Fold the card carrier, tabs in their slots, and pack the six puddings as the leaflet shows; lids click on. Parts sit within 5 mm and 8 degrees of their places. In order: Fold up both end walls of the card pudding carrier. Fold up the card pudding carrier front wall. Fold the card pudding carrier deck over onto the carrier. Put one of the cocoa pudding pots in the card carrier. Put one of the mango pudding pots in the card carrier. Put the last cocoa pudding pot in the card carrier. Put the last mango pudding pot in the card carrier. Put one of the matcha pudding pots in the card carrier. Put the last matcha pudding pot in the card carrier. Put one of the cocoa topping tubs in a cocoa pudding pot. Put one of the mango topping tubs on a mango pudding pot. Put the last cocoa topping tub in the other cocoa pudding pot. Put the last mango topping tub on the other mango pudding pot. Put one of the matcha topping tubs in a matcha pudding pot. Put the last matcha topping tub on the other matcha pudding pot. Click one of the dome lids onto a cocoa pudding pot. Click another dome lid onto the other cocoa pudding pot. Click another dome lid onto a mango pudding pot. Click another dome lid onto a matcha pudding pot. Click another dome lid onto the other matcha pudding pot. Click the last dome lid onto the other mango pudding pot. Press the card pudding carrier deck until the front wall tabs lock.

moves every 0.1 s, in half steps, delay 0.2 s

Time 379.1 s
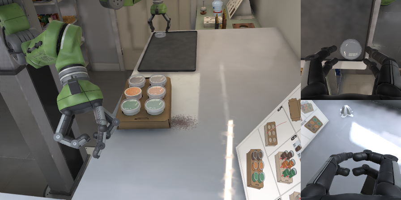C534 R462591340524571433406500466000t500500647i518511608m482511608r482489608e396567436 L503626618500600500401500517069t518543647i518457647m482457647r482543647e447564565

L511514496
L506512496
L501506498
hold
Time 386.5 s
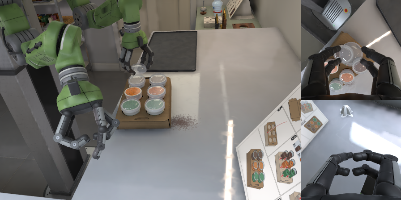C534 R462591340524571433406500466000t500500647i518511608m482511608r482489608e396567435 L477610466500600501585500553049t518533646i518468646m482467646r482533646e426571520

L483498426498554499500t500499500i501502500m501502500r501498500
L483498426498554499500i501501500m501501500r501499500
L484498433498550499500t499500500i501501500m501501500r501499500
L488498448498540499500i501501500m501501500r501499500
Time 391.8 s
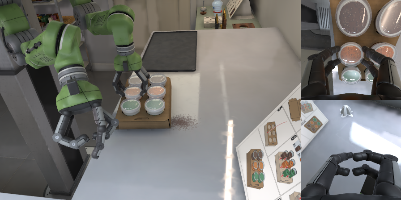C534 R462591340524571433406500466000t500500647i518511608m482511608r482489608e396567435 L473619441501600499600499491051t519534646i518467645m482467646r482534646e431567505

L496494505t499497500i500504500m500504500r500495500
L496490505t499491499i500512499m500513499r500487499
L497486503t499485498i500521496m500522496r500478496
Lt499481496i500526494m500526493r500473493
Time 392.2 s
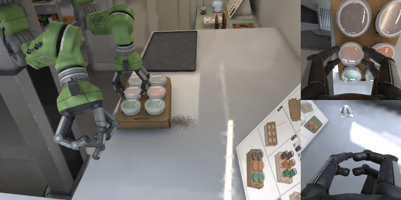C534 R462591339524571434406500466000t500500647i518511608m482511608r482489608e396567435 L472618441500600500600500491054t520535646i518465646m482465646r482536646e431567505

L499496502t499484496i500522494m500522494r500477494
L499498502t499488497i500517496m500518496r500482496
Lt499491498i500513497m500513497r500486497
Re503514497 Lt499493499i500509499m500510499r500489499e503512497
L502502501t499494499m500509499r500490499
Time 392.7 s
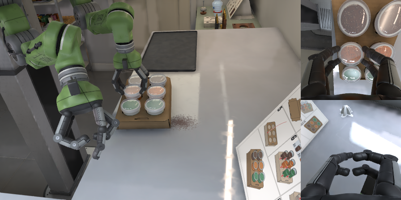C534 R462591339524571434406500466000t500500647i518511608m482511608r482489608e396567436 L472617441500600500600500491051t519534646i518467646m482466646r482535646e431566505

L505506498
L505504498t499493499m500511498r500489498
L502506501t499495499i500508499m500508499r500492499
L498504504t500498500i500503500m500503500r500497500
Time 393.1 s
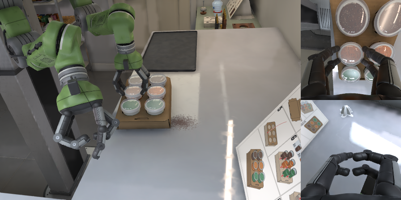C534 R462591340524571434406500466000t500500647i518511608m482511608r482489608e396569435 L473618440500600500600500491053t519535647i518466646m482465647r482535647e431568505

L498502504t500501500i500499500m500499500r500501500
Lt500501500i500499500m500499500r500501500
Lt500502500i500498500m500498500r500502500
Lt500502500i500497500m500497500r500502500
Lt500505500i500495500m500495500r500504500
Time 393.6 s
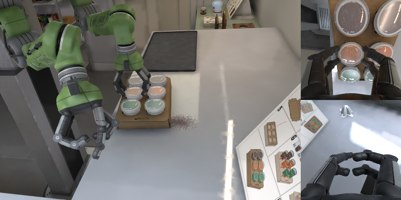C534 R462591340524571434406500466000t500500647i518511608m482511608r482489608e396569435 L473618440500600500600500491055t519536647i518464647m482464647r482537647e432568504

Lt500504500i500496500r500504500
Lr500502500
Lm500499500
Lt499500500
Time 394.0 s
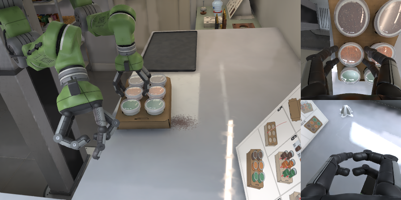C534 R462591340524571434406500466000t500500647i518511608m482511608r482489608e396569435 L473619441500600500600500491063t519540647i518460647m482460647r482540647e432568505

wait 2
L497502501499500493500
L496506500499500484500
L495508502498500479500
L495508502497500479500
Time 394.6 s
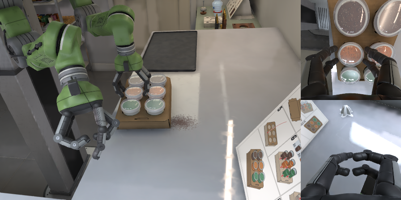C534 R462592339524571434406500466000t500500647i518511608m482511608r482489608e396569435 L473619440504600500600496491065t518541647i518460647m482459647r482541647e431568505

L496512505498500486500
L497512503
L498514504
L501516503
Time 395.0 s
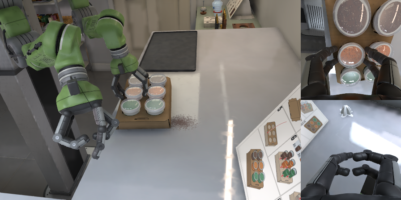C534 R462591340524571433406500466000t500500647i518511608m482511608r482489608e396569435 L473620440515599498598484491065t518541647i518460646m482460647r482541647e427571508

L501516503
hold
L501508503502498496500
L501500503501498498500i500498502
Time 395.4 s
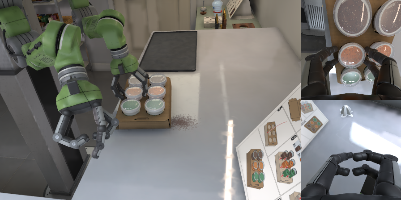C534 R462591340524571433406500466000t500500647i518511608m482511608r482489608e396569435 L473621440514599498599486491064t518541647i518460646m482460646r482541647e427571508

L503492503501500507500
L503486503502500514500
L502476501500500513500
L499470502500498509500i500501499
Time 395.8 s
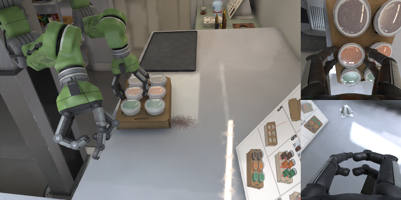C534 R462592339524571434406500466000t500500647i518511608m482511608r482489608e396569435 L473620440511599499599489491066t518541647i518459647m482459647r482541647e428570507

L498454504501498507500
L498444504501500507500
L499448502501500507500
L499466502501500507500
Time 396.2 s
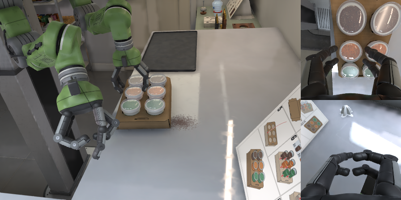C534 R462591340524571434406500466000t500500647i518511608m482511608r482489608e396569435 L473612440504600500600496492065t518541647i518460647m482459647r482541647e431568505

L500482500
hold
hold
hold
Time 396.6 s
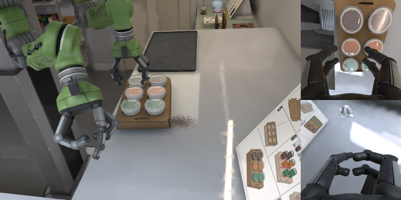C534 R462591339524571434406500466000t500500647i518511608m482511608r482489608e396569435 L473606440500600500600500491065t518541647i518460647m482459647r482541647e433564503

hold
L490496517500494500500
L481492537500486500500
L466486564500476500500
L455480583500468500500
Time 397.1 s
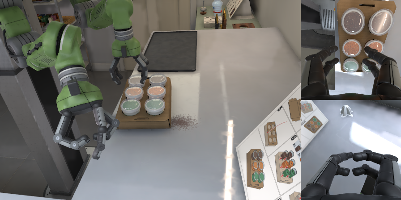C534 R462592339524571434406500466000t500500647i518511608m482511608r482489608e396569435 L472606442500600500600500494065t518541647i518460647m482459647r482541647e432564503

L448478595500462500500
L446476598500462500500
L446478599502462501500
L449480591502462501500
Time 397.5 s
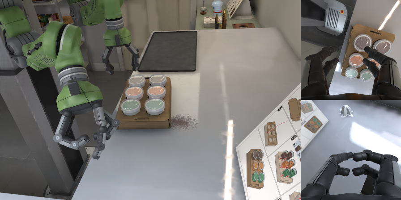C534 R462591340524571434406500466000t500500647i518511608m482511608r482489608e396569435 L463602459501600499598500518065t518541647i518460647m482459647r482541647e424567517

L460484572502470501500
L474490547504480502500
L487496525
hold
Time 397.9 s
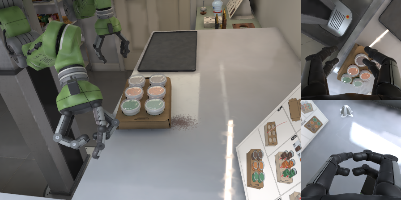C534 R462591340524571433406500466000t500500647i518511608m482511608r482489608e396569435 L455598474501600499592499538065t518541647i518460647m482459647r482541647e413565533

L499500502500500500500
hold
hold
B499499500
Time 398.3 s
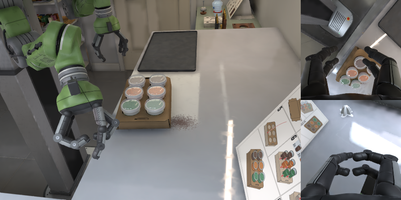C534 R462591340524571434406500466000t500500647i518511608m482511608r482489608e396569435 L453598477501600500591500542065t518541647i518460647m482459647r482541647e411563536

B492495500
B479487500
B466479500
B459474500
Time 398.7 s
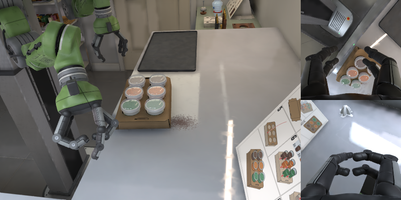C534 R461591339524571433406500466000t500500647i518511608m482511608r482489608e395569435 L452598477500600500591500542065t518541647i518460647m482459647r482541647e410563535

B459475500
B467479500
B481488500
hold
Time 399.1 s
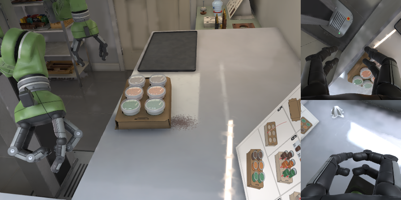C534 R440591331524571434406501466000t500500647i518511608m482511608r482489608e378569428 L432597469501600500591499542065t518541647i518460647m482459647r482541647e393563529

hold
hold
hold
hold
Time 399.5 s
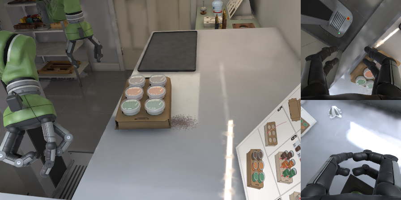C534 R440591331524571433406500466000t500500647i518511608m482511608r482489608e373569426 L431598468500600500591500542065t518541647i518460647m482459647r482541647e388563526

hold
hold
hold
hold
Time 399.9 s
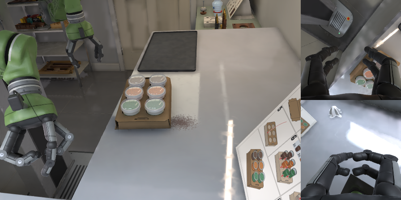C534 R438591330524571434406500466000t500500647i518511608m482511608r482489608e373569426 L430597468501600500591499542065t518541647i518460647m482459647r482541647e388563527

hold
L508508497502506490500t500497500i500503500m500503500r500497500
L511516490505510476500t500491500i500509500m500509500r500491500e499516506
Re500500500 L517524482507516461500t500488500i500512500m500512500r500488500e498520510
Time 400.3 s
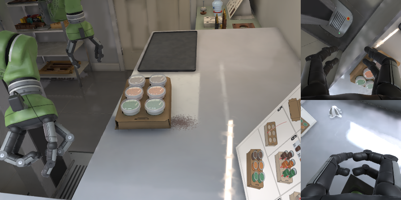C534 R439591331524571433406500466000t500500647i518511608m482511608r482489608e373569426 L431598468501600500591499542065t518541647i518460647m482459647r482541647e388563527

L522530475508520453500t500488500i500512500m500512500r500488500
L528534473508524449500t500488500i500512500m500512500r500487500
L531534475507524446500t500489500i500512500m500512500r500488500
L531536475507524446500t500490497i500514496m500515496r500485496
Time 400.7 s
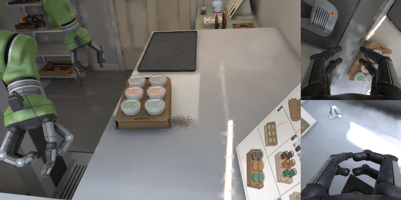C534 R439591330524571434406500466000t500500647i518511608m482511608r482489608e373569426 L436603464528596504591472530040t518528647i518471647m482471647r482529647e388568528

L531536477507524446500t500498500i500501500m500502500r500498500
L529536476507524446500t500498499i500503499m500504499r500496499
L529536476508524449500t500487496i500518494m500518493r500482493
L530538478508524449500t500500501i500500501m500500501r500501501
